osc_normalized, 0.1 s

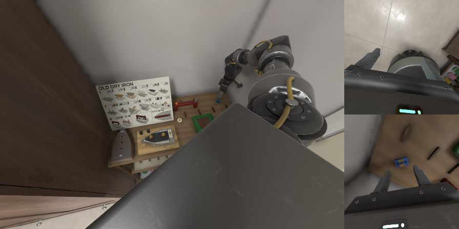R 364 -744 878, 0 1 -100, -28 96 1, 60. L -57 452 488, 0 0 -100, 93 -36 0, 110. Base. Head -40 55. Camera 106 -47 1528, 44 -37 -82, -64 -77 0

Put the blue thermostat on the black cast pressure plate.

[-0.003, -0.002, -0.017, 0.000, 0.000, 0.000, -0.10, 0.000, 0.000, 0.000, 0.000, 0.000, 0.000, -1.00, 0.000, 0.000, 0.000, 0.000, 0.000]
